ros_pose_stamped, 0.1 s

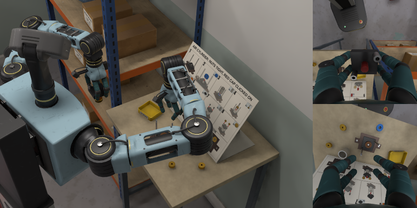R 472 -128 171, 3 0 -100, -2 100 0, 38, tips 19 -27 131, 19 27 131, -19 28 131, -19 -28 131. L 329 134 195, 0 0 -100, 25 97 0, 52, tips 19 33 131, 19 -35 131, -19 -35 131, -19 34 131. Base. Camera -340 -859 1255, 51 51 -69, 71 -70 1
right_pose: {position: {x: 0.4718, y: -0.1282, z: 0.1708}, orientation: {x: -0.008, y: 1.000, z: -0.002, w: 0.014}}
right_gripper: {position: 0.0378}
right_thumb: {thumb_x: 0.0191, thumb_y: -0.0267, thumb_z: 0.1314}
right_index: {index_x: 0.0186, index_y: 0.0272, index_z: 0.1312}
right_middle: {middle_x: -0.0186, middle_y: 0.0278, middle_z: 0.1314}
right_ring: {ring_x: -0.0186, ring_y: -0.0276, ring_z: 0.1312}
left_pose: {position: {x: 0.3293, y: 0.1341, z: 0.1946}, orientation: {x: -0.128, y: -0.992, z: 0.001, w: 0.002}}
left_gripper: {position: 0.0521}
left_thumb: {thumb_x: 0.0186, thumb_y: 0.0334, thumb_z: 0.1307}
left_index: {index_x: 0.0186, index_y: -0.0349, index_z: 0.1312}
left_middle: {middle_x: -0.0186, middle_y: -0.0345, middle_z: 0.1312}
left_ring: {ring_x: -0.0186, ring_y: 0.0339, ring_z: 0.1312}
base: {forward: 0.0000, left: 0.0000, turn_left: 0.000}

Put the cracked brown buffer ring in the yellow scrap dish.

right_pose: {position: {x: 0.4693, y: -0.1157, z: 0.1236}, orientation: {x: 0.055, y: 0.998, z: 0.000, w: 0.016}}
right_gripper: {position: 0.0379}
right_index: {index_x: 0.0186, index_y: 0.0279, index_z: 0.1311}
right_middle: {middle_x: -0.0186, middle_y: 0.0277, middle_z: 0.1315}
right_ring: {ring_x: -0.0186, ring_y: -0.0283, ring_z: 0.1311}
left_pose: {position: {x: 0.3294, y: 0.1340, z: 0.1954}, orientation: {x: -0.128, y: -0.992, z: 0.000, w: 0.002}}
left_gripper: {position: 0.0371}
left_thumb: {thumb_x: 0.0186, thumb_y: 0.0176, thumb_z: 0.1279}
left_index: {index_x: 0.0186, index_y: -0.0098, index_z: 0.1253}
left_middle: {middle_x: -0.0186, middle_y: -0.0094, middle_z: 0.1252}
left_ring: {ring_x: -0.0186, ring_y: 0.0100, ring_z: 0.1254}
base: {forward: 0.0000, left: 0.0001, turn_left: 0.000}
